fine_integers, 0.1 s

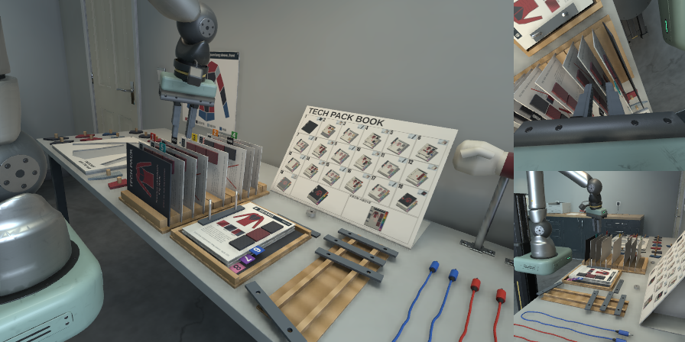R 366 54 211, -1 22 -98, -91 40 10, 19. Camera 12 -493 349, 71 62 -33, 68 -73 8
36605,5424,21125,-16411,25324,2926,1897

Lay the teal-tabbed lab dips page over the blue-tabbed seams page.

35165,9222,20616,-19333,22755,3155,1897
